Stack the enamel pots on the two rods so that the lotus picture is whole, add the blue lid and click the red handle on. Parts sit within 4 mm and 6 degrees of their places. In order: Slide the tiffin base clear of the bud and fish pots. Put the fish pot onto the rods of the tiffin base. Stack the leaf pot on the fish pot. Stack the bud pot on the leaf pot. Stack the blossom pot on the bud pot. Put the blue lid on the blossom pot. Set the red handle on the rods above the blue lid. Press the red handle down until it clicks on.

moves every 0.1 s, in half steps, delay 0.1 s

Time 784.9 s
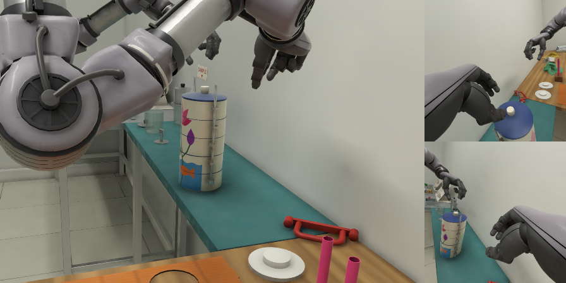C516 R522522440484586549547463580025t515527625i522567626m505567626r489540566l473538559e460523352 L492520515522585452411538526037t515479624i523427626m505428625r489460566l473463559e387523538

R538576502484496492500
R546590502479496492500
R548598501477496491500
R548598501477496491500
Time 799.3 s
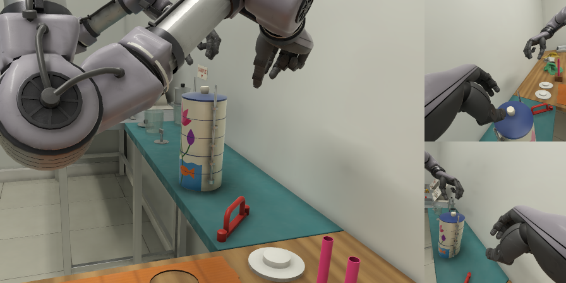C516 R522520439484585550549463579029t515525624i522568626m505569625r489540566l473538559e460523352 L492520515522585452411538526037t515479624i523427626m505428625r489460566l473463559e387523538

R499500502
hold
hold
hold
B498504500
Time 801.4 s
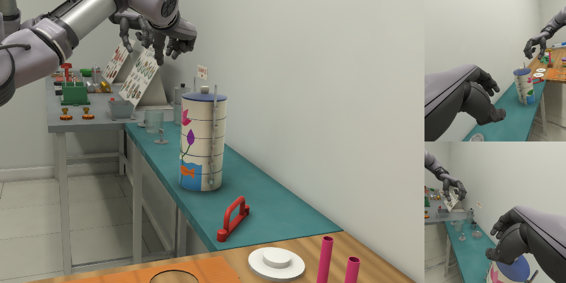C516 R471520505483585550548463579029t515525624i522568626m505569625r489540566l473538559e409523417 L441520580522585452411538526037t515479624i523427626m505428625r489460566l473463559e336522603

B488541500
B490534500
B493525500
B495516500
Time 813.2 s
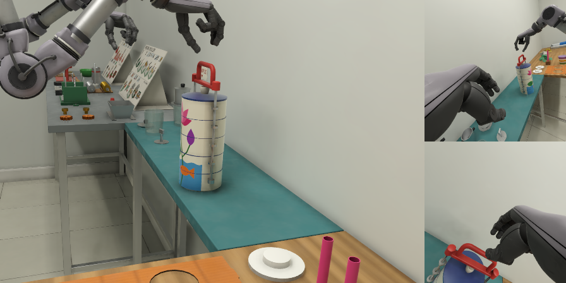C516 R495512506536592517586461534030t515524625i523570625m505570625r489540566l473538559e400532476 L427520599522585452411538526037t515479624i523427626m505428625r489460566l473463559e322523622

Rt550544477i506560482m500557496r499526548l499507528
Rt536558461i506558474m500571480r494577547l492542544
Rt502559456i504538476m500552479r492598518l484579524
Rt489538471r493576489l484577497
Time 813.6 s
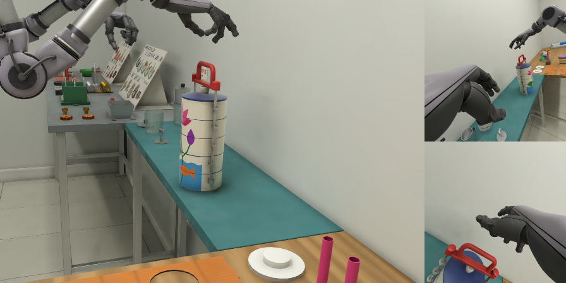C516 R495512506536592517586461534044t571574596i529632607m505634618r486586621l470558600e400532476 L427520599522585452411538526037t515479624i523427626m505428625r489460566l473463559e322523622

Rt488517488i501506494m500510491
Rt496504498i500503497m500508492r499510491l497513488
R500502500t496503498r499507493l499503496
R504510500i500501499
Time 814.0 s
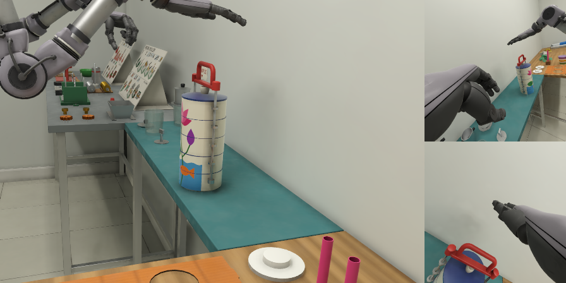C516 R495512506536592517586461534030t559602576i530642598m505652604r480640602l456621587e400532476 L427520599522585452411538526037t515479624i523427626m505428625r489460566l473463559e322523622

R510520499499500497500
R516536496500498496500t500501500
R525552494501498494500t501500500
R527562493502500492500
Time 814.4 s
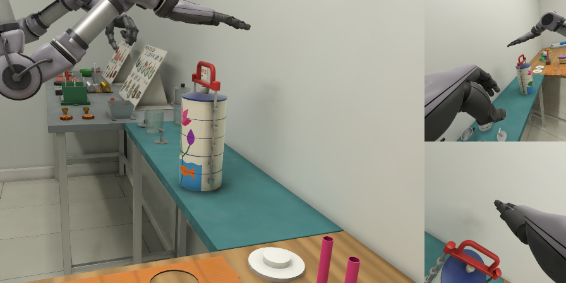C516 R498518506537591517584459535029t557604574i530643597m505653602r480645598l456622585e398532474 L427520599522585452411538526037t515479624i523427626m505428625r489460566l473463559e322523622

R529562494501500491500t497501500
R526560495500498493500
R522558494501498494500t500499500
R514548497t501500500
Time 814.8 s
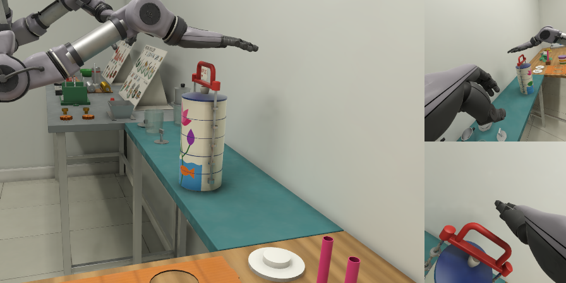C516 R504531505542589518582454535029t554604574i530643597m505654602r480645598l456622585e394533468 L427520599522585452411538526037t515479624i523427626m505428625r489460566l473463559e322523622

R507538500
R504528500
R500522500
R498520499
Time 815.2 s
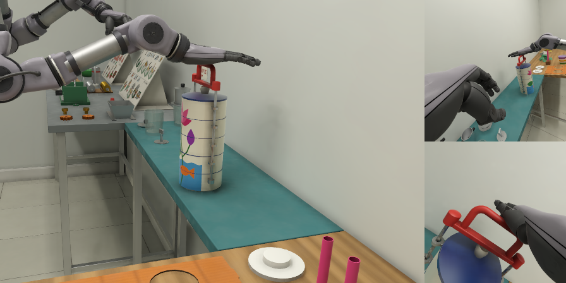C516 R506538505543588519581453535029t556604574i530643597m505654602r480645598l456622585e392533467 L427520599522585452411538526037t515479624i523427626m505428625r489460566l473463559e322523622

R498524499t500499501
R498526499
R498526499t500499501
R496528500
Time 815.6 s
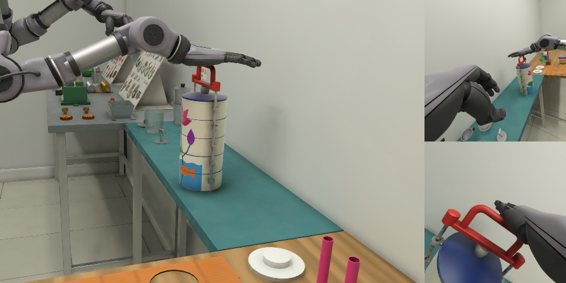C516 R506538504543588520581453534029t555604574i530643597m505654602r480645598l456622585e392533467 L428520598522585452411538526037t515479624i523427626m505428625r489460566l473463559e322522622

Rt499500501
hold
R496526500497502498500
Rt501499501
R497528501497500498500
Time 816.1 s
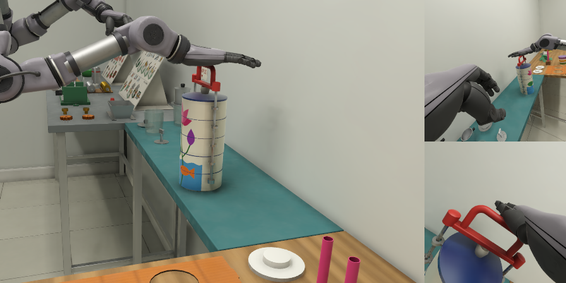C516 R506538504543588519582453534029t554604574i530643597m505654602r480645598l456622585e392533467 L427520598522585452411538526037t515479624i523427626m505428625r489460566l473463559e322523622

Rt502499501
hold
hold
R497520501t501499500
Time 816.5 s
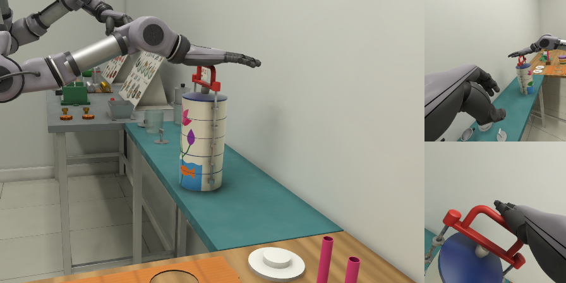C516 R506538505543588519581453534029t556604575i530643597m505654602r480645598l456622585e392533467 L427520599522585452411538526037t515479624i523427626m505428625r489460566l473463559e322523622

R497510498
R498494499
R497474498t501500500
R486458489t502499500
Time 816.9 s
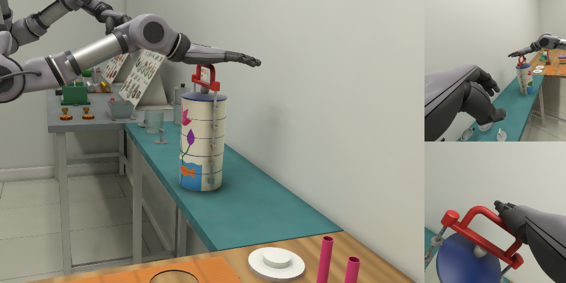C516 R506537504542589519582454535030t556603575i530643597m505653602r480645598l456622585e392533467 L427520599522585452411538526037t515479624i523427626m505428625r489460566l473463559e322523622

R474452473t499501500
R457456451
R443460436
R437466430
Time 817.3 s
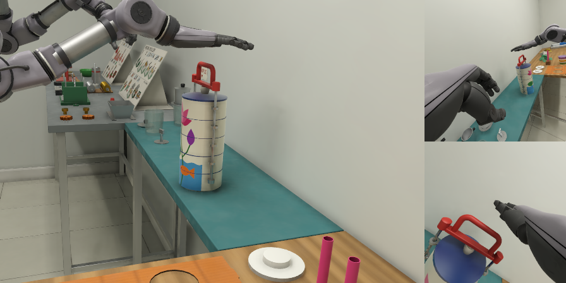C516 R499527497544588518581453534029t556604575i530643597m505654602r480645598l456622585e391532457 L427520599522585452411538526037t515479624i523427626m505428625r489460566l473463559e322522622

R441468435t501500500
R455476450
R473486472
R487494487
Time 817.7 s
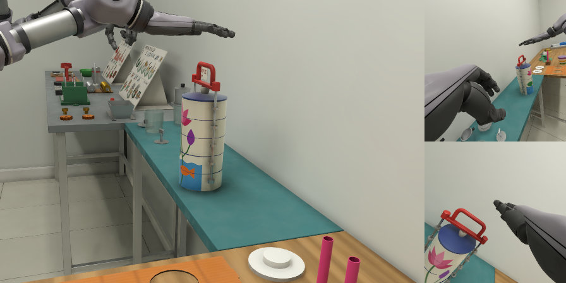C516 R488521485544588518581453535030t557603574i530643597m505654602r480645598l456622585e385516424 L427520598522585452411538526037t515479624i523427626m505428625r489460566l473463559e322522622

Rt498501500
hold
hold
R500500500t501500500
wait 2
Rt499500500
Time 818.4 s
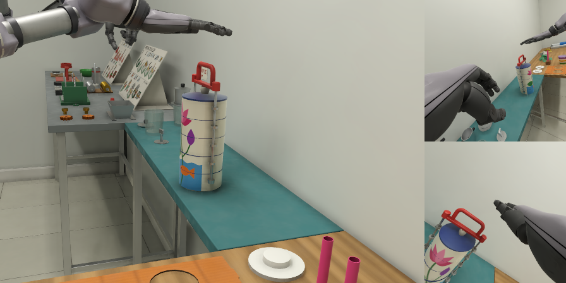C516 R487521484543588518581453535030t558603574i530643597m505654602r480645598l456622585e385511417 L427520599522585452411538526037t515479624i523427626m505428625r489460566l473463559e322523622

hold
Rt498501500
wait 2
Rt499500500
hold
